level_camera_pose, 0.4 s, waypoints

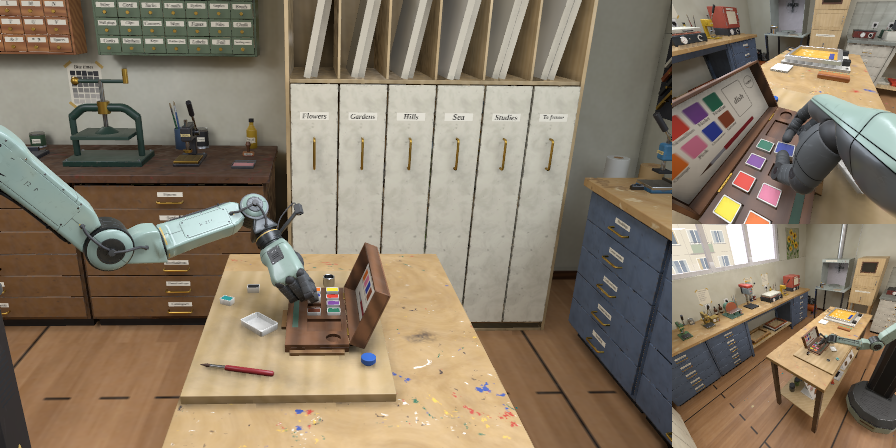R -41 637 1192, 55 83 7, 12 0 -99, 8, tips 22 37 129, 24 72 131, 8 54 76, -13 51 68. Base. Camera 713, 0 35 94, 100 -1 0
R490659548555583507512500401008t500500500i500500500m500500500r500500500 B500500500

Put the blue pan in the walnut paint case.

R490664553555583501503500400000t500505498i501495498m500499501r500499501
